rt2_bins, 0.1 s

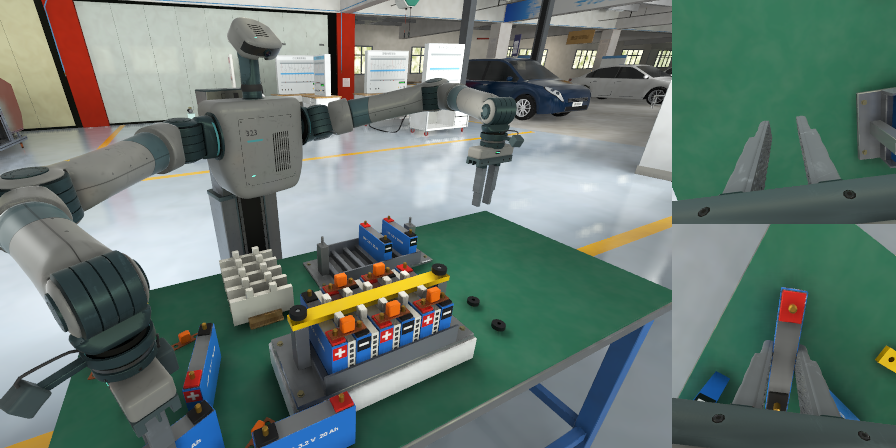R 694 -524 80, 0 0 -100, -99 -14 0, 27. L 641 418 179, 0 0 -100, -27 -96 0, 32. Base. Camera 1059 -518 538, -69 59 -42, 65 76 -2

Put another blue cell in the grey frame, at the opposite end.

0 128 128 129 128 128 128 254 128 128 128 128 128 128 192 128 128 128
